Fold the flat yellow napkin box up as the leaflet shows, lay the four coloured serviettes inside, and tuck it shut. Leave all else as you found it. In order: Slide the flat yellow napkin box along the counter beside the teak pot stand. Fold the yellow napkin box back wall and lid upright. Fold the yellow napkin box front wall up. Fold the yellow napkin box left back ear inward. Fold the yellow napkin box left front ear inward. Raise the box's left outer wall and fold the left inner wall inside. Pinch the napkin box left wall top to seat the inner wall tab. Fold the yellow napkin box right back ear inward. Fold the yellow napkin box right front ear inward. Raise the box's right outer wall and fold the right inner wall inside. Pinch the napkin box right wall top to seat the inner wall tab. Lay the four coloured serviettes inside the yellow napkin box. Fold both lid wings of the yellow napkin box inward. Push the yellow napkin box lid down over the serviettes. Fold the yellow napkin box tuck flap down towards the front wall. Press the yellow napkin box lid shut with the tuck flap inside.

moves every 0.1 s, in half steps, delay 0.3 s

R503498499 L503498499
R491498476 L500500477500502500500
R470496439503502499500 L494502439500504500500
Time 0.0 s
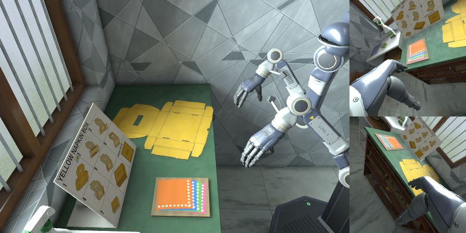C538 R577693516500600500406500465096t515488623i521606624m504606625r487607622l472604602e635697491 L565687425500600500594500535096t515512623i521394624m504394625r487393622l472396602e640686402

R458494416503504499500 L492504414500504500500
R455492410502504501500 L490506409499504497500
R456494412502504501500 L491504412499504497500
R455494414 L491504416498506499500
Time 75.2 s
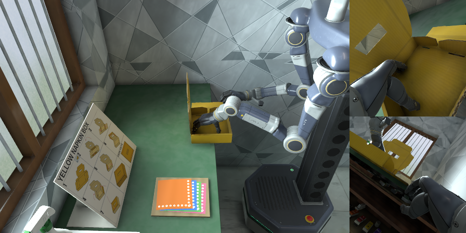C538 R557742576421554471449416482034t515522624i521571626m504572625r488572622l472573609e661704555 L527728509499600505589504455096t515512622i521394624m504394625r488393621l472396602e616707465

R496482486500492500500
R497486489500494500500
R497496489
Lm501505502
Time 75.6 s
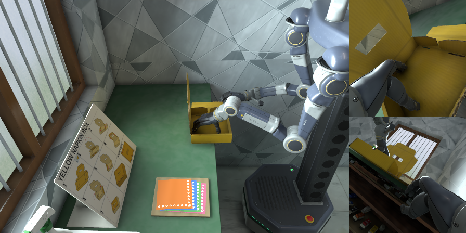C538 R557740573423554466450416479033t515522624i521571626m503570625r488572622l472573609e661704556 L527728509498600505589504455096t514512622i521394624m504394625r488393621l472396602e616707465

Rm502503501 Lt502496501
Lm502505502
R497500489
R495484488503494499500m503503501
R493464484503490499500 Lt502496501
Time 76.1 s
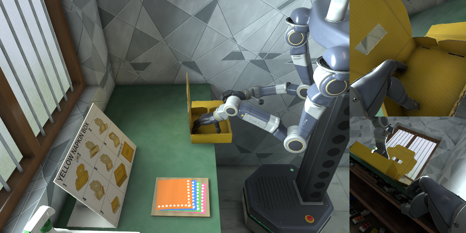C538 R557739573423553465451415479034t515522624i521571626m503570625r488572622l472573609e661704556 L527728509498600505589504455096t514512622i521394624m503394625r488393621l472396602e616707465

R486446480504488498500
R476434477505486496500 Lt502496501
R464434475505482496500
R453440473503478495500i501503500m499500500 Lm501505502
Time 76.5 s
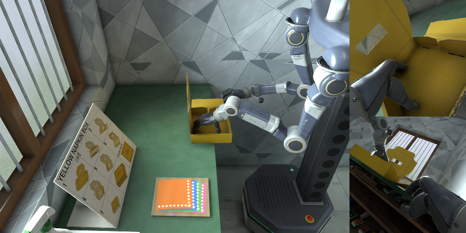C538 R556733571425554462452416477034t515522624i521571626m505572626r488572622l472573609e662704556 L527728509498600505589504455096t515512622i521394624m504394625r488393621l472396602e616707465

R447446465503470495500m498499499
R444450454504462498500i501503499
R445462443501456498500m499499500
R451474437501454498500
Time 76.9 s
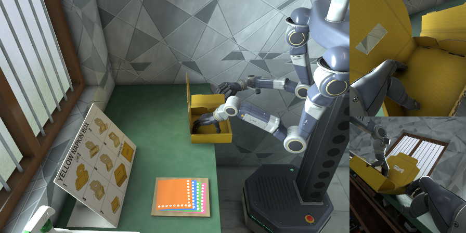C538 R549719565433557453453418467035t515522624i521570626m505573626r488572622l472573609e654707561 L527728508498600505589504455096t515512622i521394624m505394625r488393621l472396602e616707465

R458488441505452496500i500503501 Lm500504501
R465498448510452494500
R474502462517460491500i500503501
R482506471524472491500i500505501
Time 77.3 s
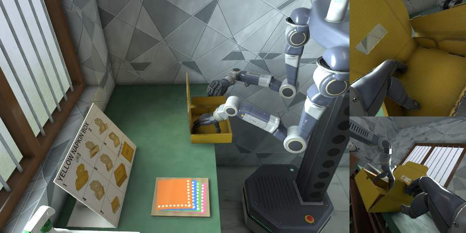C538 R539712552453559434466419452034t515522624i521570624m504572626r488572622l472573609e633709569 L527728509498600505589504455096t515512622i521394624m505394625r488393621l472396602e616707465

R486510476526478492500
R488510477528478491500i500506501
R489512480534478489500 Lt502496501m501504502
R489514482540478491500i500504501
